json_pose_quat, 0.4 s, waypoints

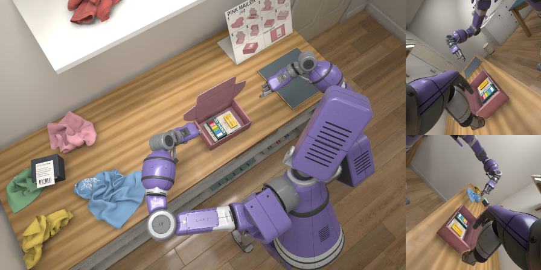R 473 -206 1038, 26 18 -95, -5 98 17, 40, tips 15 9 124, 15 84 126, 6 43 74, -10 40 66. L 470 205 1037, 25 -17 -95, 4 99 -17, 39, tips 15 -10 125, 15 -84 126, 6 -43 74, -10 -40 66. Base. Camera 28 446 2212, 33 -23 -92, -53 -85 2
{"right": {"position": [0.473, -0.206, 1.038], "rotation": [0.134, -0.014, 0.987, 0.087], "gripper": 0.040, "thumb": [0.015, 0.009, 0.124], "index": [0.015, 0.084, 0.126], "middle": [0.006, 0.043, 0.074], "ring": [-0.010, 0.040, 0.066]}, "left": {"position": [0.470, 0.205, 1.037], "rotation": [0.128, 0.009, 0.988, -0.086], "gripper": 0.039, "thumb": [0.015, -0.010, 0.125], "index": [0.015, -0.084, 0.126], "middle": [0.006, -0.043, 0.074], "ring": [-0.010, -0.040, 0.066]}, "base": [0.000, 0.000, 0.000]}

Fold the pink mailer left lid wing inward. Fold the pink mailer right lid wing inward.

{"right": {"position": [0.485, -0.203, 1.042], "rotation": [0.130, -0.038, 0.987, 0.086], "gripper": 0.039, "thumb": [0.015, 0.010, 0.124], "middle": [0.006, 0.043, 0.075]}, "left": {"position": [0.481, 0.203, 1.041], "rotation": [0.126, 0.031, 0.988, -0.082], "gripper": 0.040, "thumb": [0.015, -0.009, 0.125], "index": [0.015, -0.085, 0.126], "middle": [0.006, -0.043, 0.075], "ring": [-0.010, -0.040, 0.067]}}
